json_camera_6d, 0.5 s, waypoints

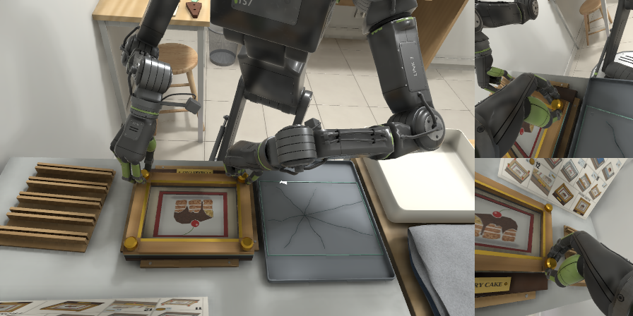R -216 34 740, -9 66 75, -38 67 -64, 18, tips 15 30 124, 24 63 125, 7 63 125, -10 42 57, -22 41 52. L 15 43 759, -10 65 75, 74 55 -38, 17, tips 14 -33 124, 24 -65 125, 6 -64 125, -10 -42 57, -22 -41 51. Base. Camera 1452, 9 -66 -75
{"right": {"position": [-0.216, 0.034, 0.740], "rotation": [0.922, 0.339, -0.187, -0.376, 0.674, -0.635], "gripper": 0.018, "thumb": [0.015, 0.030, 0.124], "index": [0.024, 0.063, 0.125], "middle": [0.007, 0.063, 0.125], "ring": [-0.010, 0.042, 0.057], "little": [-0.022, 0.041, 0.052]}, "left": {"position": [0.015, 0.043, 0.759], "rotation": [0.662, -0.520, 0.540, 0.743, 0.549, -0.383], "gripper": 0.017, "thumb": [0.014, -0.033, 0.124], "index": [0.024, -0.065, 0.125], "middle": [0.006, -0.064, 0.125], "ring": [-0.010, -0.042, 0.057], "little": [-0.022, -0.041, 0.051]}, "base": [0.000, 0.000, 0.000]}

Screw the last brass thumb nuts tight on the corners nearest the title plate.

{"right": {"position": [-0.214, 0.033, 0.739], "rotation": [0.873, -0.312, 0.375, 0.480, 0.690, -0.542], "gripper": 0.031, "thumb": [0.014, 0.024, 0.124], "index": [0.024, 0.068, 0.125], "middle": [0.007, 0.070, 0.125], "ring": [-0.010, 0.039, 0.062], "little": [-0.021, 0.040, 0.055]}, "left": {"position": [0.017, 0.040, 0.760], "rotation": [-0.151, -0.752, 0.642, 0.984, -0.054, 0.169], "gripper": 0.027, "thumb": [0.014, -0.028, 0.124], "index": [0.024, -0.069, 0.125], "middle": [0.006, -0.069, 0.125], "ring": [-0.010, -0.041, 0.058], "little": [-0.021, -0.040, 0.052]}, "base": [0.000, 0.000, 0.000]}
